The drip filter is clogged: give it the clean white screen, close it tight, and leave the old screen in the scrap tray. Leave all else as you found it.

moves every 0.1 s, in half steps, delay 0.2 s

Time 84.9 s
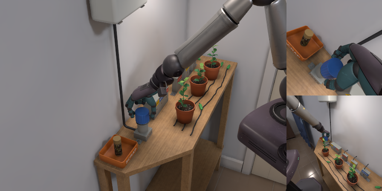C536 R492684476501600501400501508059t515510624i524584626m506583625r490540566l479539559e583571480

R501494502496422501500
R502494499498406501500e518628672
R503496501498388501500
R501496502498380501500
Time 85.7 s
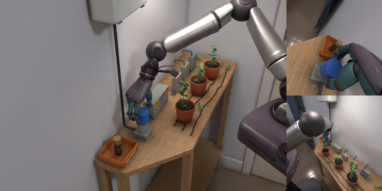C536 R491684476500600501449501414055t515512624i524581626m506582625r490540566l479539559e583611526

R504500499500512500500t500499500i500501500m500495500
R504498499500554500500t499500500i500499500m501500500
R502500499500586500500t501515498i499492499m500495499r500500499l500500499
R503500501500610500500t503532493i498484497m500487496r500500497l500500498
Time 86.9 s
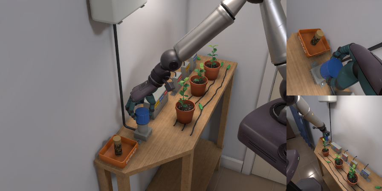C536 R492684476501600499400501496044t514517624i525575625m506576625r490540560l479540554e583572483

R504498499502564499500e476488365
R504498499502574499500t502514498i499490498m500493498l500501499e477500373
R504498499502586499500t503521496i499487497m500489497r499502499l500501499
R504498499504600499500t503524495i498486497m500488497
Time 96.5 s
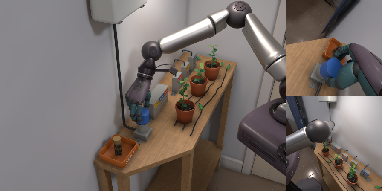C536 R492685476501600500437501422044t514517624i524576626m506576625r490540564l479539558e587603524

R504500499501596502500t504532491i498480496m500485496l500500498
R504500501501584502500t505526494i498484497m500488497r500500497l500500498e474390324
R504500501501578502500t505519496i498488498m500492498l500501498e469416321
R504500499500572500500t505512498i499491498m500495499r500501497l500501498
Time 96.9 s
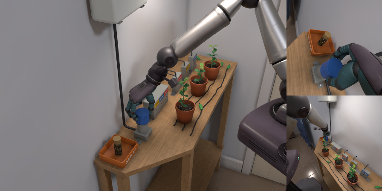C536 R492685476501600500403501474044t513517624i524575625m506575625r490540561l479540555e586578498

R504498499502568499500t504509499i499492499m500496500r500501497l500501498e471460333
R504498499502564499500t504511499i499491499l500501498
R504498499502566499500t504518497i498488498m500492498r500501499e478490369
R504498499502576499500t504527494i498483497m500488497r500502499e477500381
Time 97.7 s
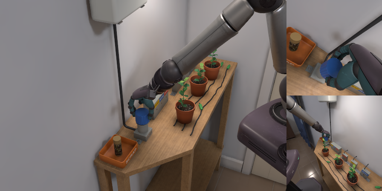C536 R492685476500600498419501559044t515516624i524576626m506575625r490543556l478541551e577571452

R503498497502626499500t503522496i498486497m500491498
R503498497502612499500t503520496i498488497m500493498
R503498497501586497500t504518497i498489498m500494498
R503498497501560497500t502511499i499493499m500496499
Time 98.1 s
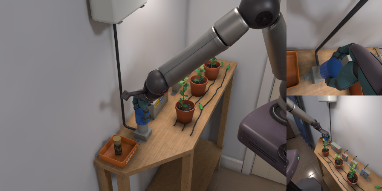C536 R492685476499600499479500598044t515516624i524575626m507575625r490543556l478541551e568578442

R501498497499534498500t500502500i500499500m500499500
R501498497500510500500t500498500i500501500m500501500
R501498497500484500500t500497500i500503500m500503500
R503498497500458500500t501493500i500509500m500508500r500499501l500499501
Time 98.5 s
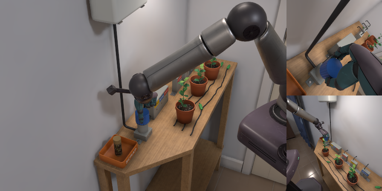C536 R492685476500600500513500599047t514515625i524576626m507576625r490543556l478541551e563582441

R503498497500428500500t501495500m500508500r500498504l500499504
R504498499500404500500t500498500i500505500m500505500r500499503l500499503
R504498499500382500500i499500500m500501500r500499507l501499506
R504500499500374500500
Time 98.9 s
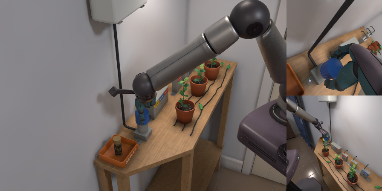C536 R491685476500600499486500599060t515509625i524584626m507584625r490541559l478540553e569577443

R504500499500380500500t500501500l501499504
R504500499500390500500r500500502
R502498499501404502500r500500502l500500501
R503498501501416502500
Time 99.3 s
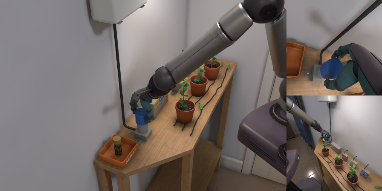C536 R492685476501600500425501566059t515510625i523584626m507584625r490541565l479539559e577570452

R503498501499428503500e521502621
R503498503498434501500
R503498501498436501500e525526652
R501498502498434501500
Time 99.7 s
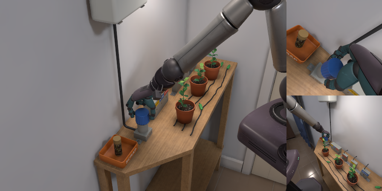C536 R492686476501600500403501522059t515510625i523584626m507584625r490540566l479539559e581570472

R502498499498430501500e530564669
R501496502498426501500
R500494500498416501500
R500494500498400501500
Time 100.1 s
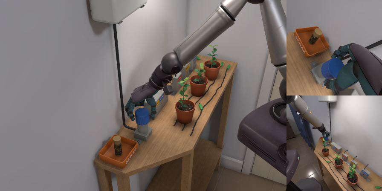C536 R492686476501600501401501483059t515510625i523584626m507584625r490540566l479539559e586579499

R501496502498388501500
R503496503496384501500
R503498501498390501500t500508500i500493500m500495500
R504498499498410501500t500510500i500490500
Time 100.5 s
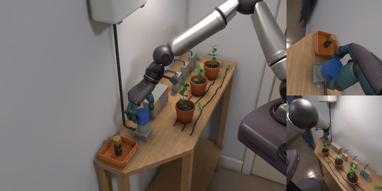C536 R491685476501600501427501431059t515510625i523584626m507584625r490540566l479539559e586605525

R504500499498440501500t500504500i500496500m500495500
R504500499500484500500t500498500i500498500m500495500
R504500499500526500500m500495500
R504498499500566500500t500512498i500492498m500495498r500500499
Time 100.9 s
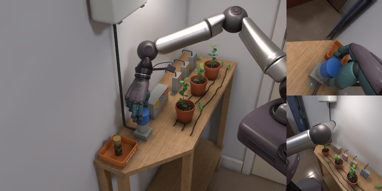C536 R492685476500600500468500405049t516515625i523578626m506579625r490540566l479539559e580618528

R504498501500592500500t502530493i499484496m499488496r500500497l500500498
R504500499500612500500t504543486i498477494m499481493l501500497
R504500499500618500500r500500497
R504500499501608502500t505539487i497477494m500481494r500500497l501501497
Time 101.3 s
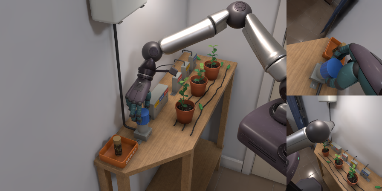C536 R492685476501600500436501423044t514517624i524576625m506576625r490541564l478539558e587603524

R502500499501594502500t505536489i497480495m500483495r500500497
R503500501501582502500t505530493i498483497m500487497r500500497l500500498e472390324
R503500501500576500500t504522496i498487498m500490498r500500497l500500498e468416324
R504498501502570499500t504517497i498489499m500493499l500500498e469440327
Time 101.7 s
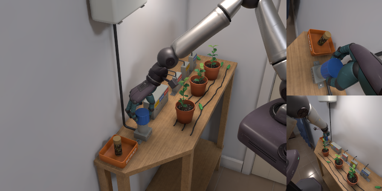C536 R492686476501600500403501475043t514517624i524575625m506576625r490540561l479540555e585578498

R504498499502568499500t503512498i498491499m500495499r500501497l500501498e471460335
R504498499503566501500t503511499i499492499l500501498
R504498499503566501500t502514498i499490498m500493499e477488367
R504498499502576499500t503521496i498486497m500490497r499501499l500501499
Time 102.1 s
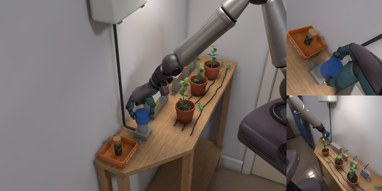C536 R492686476501600499401501516045t515516624i524576626m506576625r491541558l479540552e580570471

R504498501502590499500t503524495i498485497m500488497
R502498499502606499500t503525495i498484497r499501499
R504498499503620501500t503525494r500501499
R504498499502628499500
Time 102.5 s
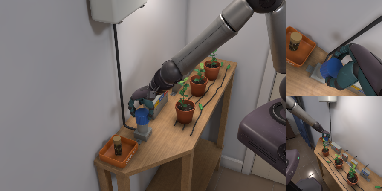C536 R492686476500600499419501559044t515517624i524576626m506576625r490542556l478542551e576571452

R504498499502626499500
R503498497501612497500t502523495i498486497m500490497r500501500
R503498497501588497500
R503498497501562497500t501514498i499492499m500494499
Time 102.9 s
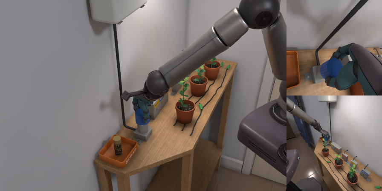C536 R492686476499600499478501598044t515516624i524575626m506575625r490543556l478542551e567578442

R503498497502534499500t500502500i500499500m500499500r500499500
R503498497500516500500t500498500i500502500m500502500
Rt500496500i500503500m500503500
Rt501493500i499508500m500507500r500500501l500499501
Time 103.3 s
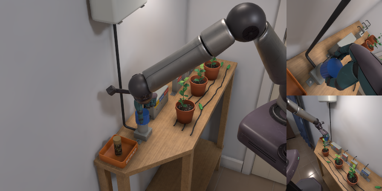C536 R492686476500600500513500599046t515515624i525576626m506577625r490543556l478542551e563582440

Rt500495500m500507500r500500503l500500503
Rt500498500m500504500r500499504l500499503
Ri500501500r500498507l501498506
R503498501500494500500i500499500
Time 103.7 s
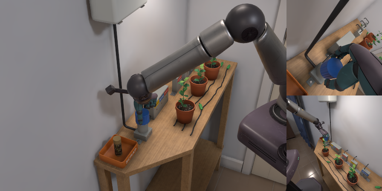C536 R492686476500600500515500599059t515509624i524584626m506584625r490542558l478541553e562582440

R503498501500478500500r500499505l500500503
R503498501500456500500l500500502
R502498499500428500500
R502498499500404500500
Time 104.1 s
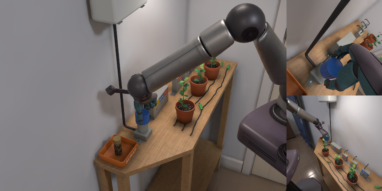C536 R492686476500600500508500600059t515510624i524584626m506584625r490540565l478540558e564581441

R504498499500382500500
R504498499501374502500
R504498499501380502500
R504498499498390501500
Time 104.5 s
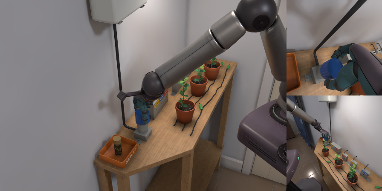C536 R491686476501600500453501588059t515510624i524584626m506584625r490540566l478539559e573573446

R504500499498404501500
R503498501498418501500
R503498501501430502500e521502615
R503496501501436502500e523512627
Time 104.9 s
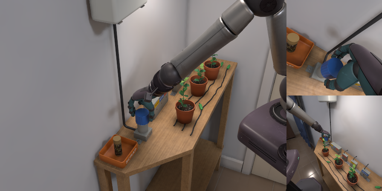C536 R492686476501600500409501542059t515510624i524584626m506584625r490540566l478539559e578570461

R502498499499438503500e523524641
R503498501498434501500e528540663
R503498501498430501500
R502496499498428501500
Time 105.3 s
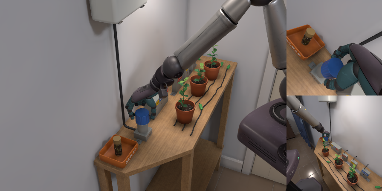C536 R492686476501600501400501505059t515510624i524584626m506584625r490540566l478539559e582573484

R500494500498422501500
R500494500498408501500
R501494502498394501500
R501496502498386501500
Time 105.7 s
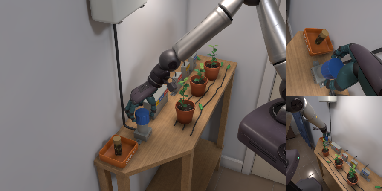C536 R492686476501600501408501462059t515510624i524584626m506584625r490540566l478539559e587590514

R503496501498388501500t500505500i500497500m500495500
R503500497498404501500t500512500i500489500m500488500
R503500497498428501500t500512500i500489500m500488500
R504500499498456501500t500503500i500496500m500496500
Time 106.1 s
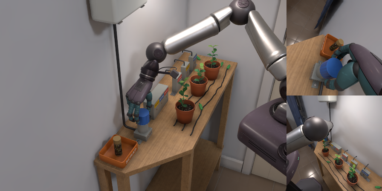C536 R491685476501600501449501414055t515512624i524582626m506581625r490540566l478539559e583615528

Rt500514498i499497499m500495498r500500499
Rt502531492i498489497m500488495r500500497l501500498
Rt504543485i498481495m500480493
Rt503541485m500480493r500500497l501501497
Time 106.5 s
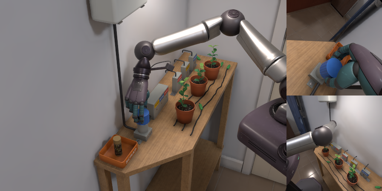C536 R492685476500600500473500404046t515516625i524577626m506577626r490540565l478539559e579620528

R503498497t503543484i498477494m500476492r500500497
R503498497500512500500l500500498
R503498497500528500500r500500497l500500498
R503498497500554500500
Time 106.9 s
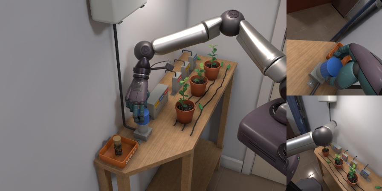C536 R492686476500600500473500404043t515518624i524576625m506577625r490540561l479540556e580620528

R501498497500578500500t506543483i497479495m499477492r500501497l500501498
R501498497500602500500
R503500497501616502500l500501498
R503500497501616502500r499501498l500501498
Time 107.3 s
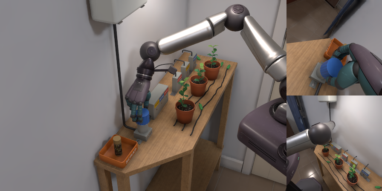C536 R492686476501600500443501418043t514518624i525575625m506576625r490540558l479540553e586608526

R503502497501608502500
R504502499500594500500
R502500499500582500500t507544484r500502499
R503500501500574500500e467430313
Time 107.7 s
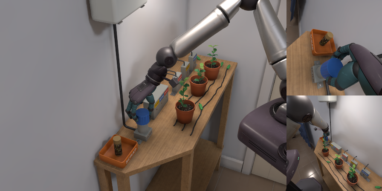C536 R492686476501600500404501471043t513518624i524575625m505576625r490541556l478542551e585580501

R502500499503568501500
R502500499503564501500e472474337
R504498499502564499500
R502498499502568499500
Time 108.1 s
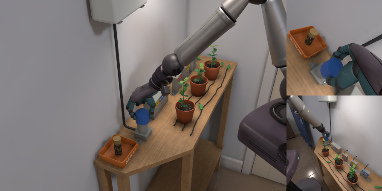C536 R492686476500600499401501514043t514518624i524575625m505576625r490543556l478542551e580570471

R502498499502570499500
R502498499502570499500t508543484
R502498499502572499500
R503498501502572499500
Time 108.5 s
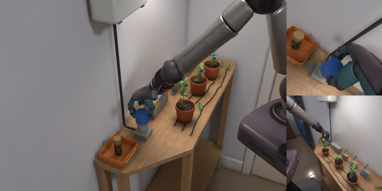C536 R492686476500600499414501550043t512518624i525575625m505576625r490543556l478542551e577571450

R504498501502572499500t511542485i496480495m500478493
R504498501502566499500
R507498502502554499500t517540486i496481495
R504498501500486500500t521540486m498476492
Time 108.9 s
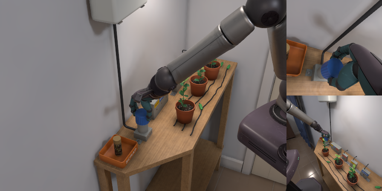C536 R491686476499600499440500580042t506519623i526574625m507577626r490543556l478542551e573574439

Rt525540486i495482495
Rt527540485m497476491
hold
hold
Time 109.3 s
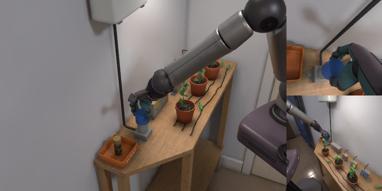C536 R491686476499600499439500579042t508518624i526574625m508577626r490543556l478542551e574574440

Rt521540486m498478493
Rt522539486i495482496m498479493e496508474
Re496514455
Rt521538487e494520441
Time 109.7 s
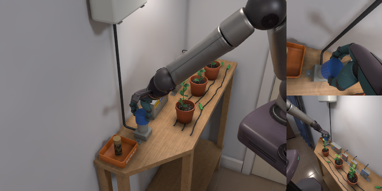C536 R491686476499600499437500578042t509518624i526574625m507577625r490543556l478542551e574574440

Rt521537487e494522441
Rm498480493e495524443
Ri495482495e495526443
Re495528443
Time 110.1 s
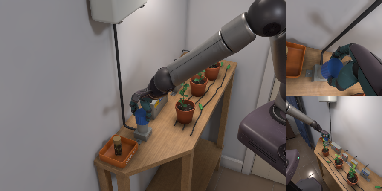C536 R491686476499600499437500578043t509518624i525575625m507577625r490543556l478542551e574576431

Rt518536489m499481494e493528444
Rt511518497i498492499m500490498
Rt500499500i501500500m501500500
Rt500498500i501502500m500502500
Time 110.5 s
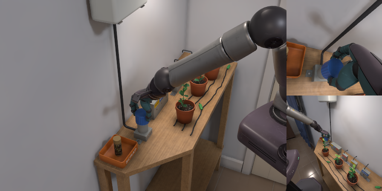C536 R491686476499600499437500577043t509518624i524575625m505577625r490543556l478542551e573580423

Rt501496500i500504500m500504500
R504486501t503488500i499512500m500511500r500498502l500499501
R503464501t505484499i499519499m500517499r500499504l501497503
R505444496496500508500t505489500i499512499m500510499r500497505l501498505
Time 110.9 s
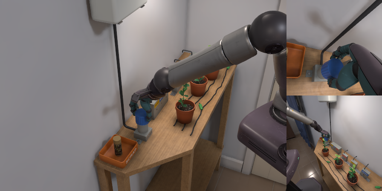C536 R491686476499600499438500579050t509514624i526578625m506580626r490543556l478542551e573580422

R510432491491498518500t504496501i499504500m500502500r500499506l500499503
R516442484486496528500i499498500l500500502
R521458479482496537500t501502500r500500504l500500502
R521474474479496540500r500500502
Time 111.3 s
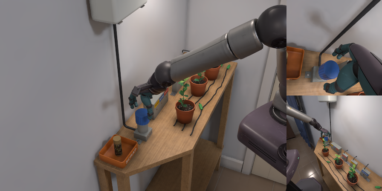C536 R492677475494600496438499579076t514501624i524592625m506592625r490540562l478539556e581574425

R523480474476498543500r500500502
R523478474473500542500l501500502
R526474475473504540500r500500501
R528468475472508538500r500500501
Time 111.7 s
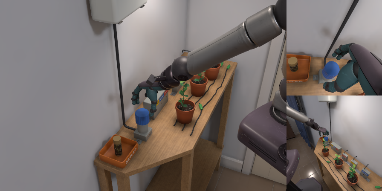C536 R494672470471594484438494578072t515503624i524591625m506591626r490540565l478539557e590568431

R529462472469512535500l500500501
R530458474468514531500e556478537
R528456475469516527500e558480536
R525462480473514521500
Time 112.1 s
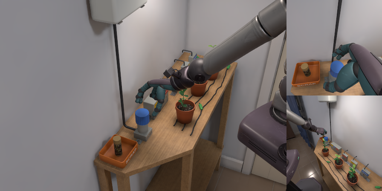C536 R498666465450581471443494582072t515503624i524591625m506591626r490540566l479539559e599563437

R520470483480512517500
R513482489487508511500
hold
hold
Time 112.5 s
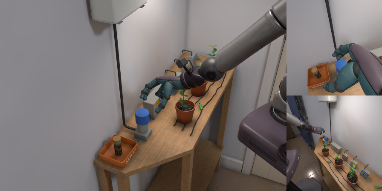C536 R501659461438569464450500587072t515503624i524591625m506591626r490540566l479539559e607561441

hold
R503498501
hold
hold
hold
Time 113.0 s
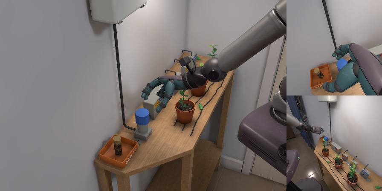C536 R501659461436568464451501587072t515503624i524591625m506591626r490540566l479539559e607561442

hold
hold
hold
hold
